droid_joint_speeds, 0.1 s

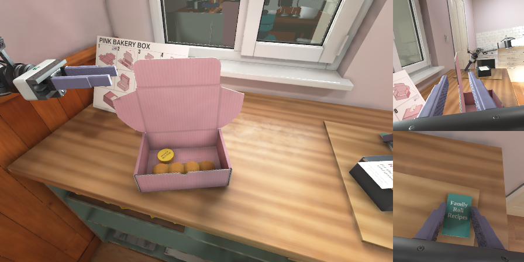R joints 68 81 -77 59 -85 43 -5, 526 -735 31, 58 -21 -79, -34 -94 0, 54. L joints 97 43 -113 52 17 83 80, 584 166 272, 0 -100 0, -100 0 2, 44. Torso joints 298. Base. Camera 154 -8 455, 75 -7 -66, -9 -100 0

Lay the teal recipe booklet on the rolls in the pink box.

[0.42, 0.05, 0.30, 0.09, -0.36, 0.66, 0.10, 0.65, -0.01, -0.03, 0.00, -0.03, 0.00, 0.00, 0.01, 0.65, 0.000, 0.000, 0.000, 0.00]
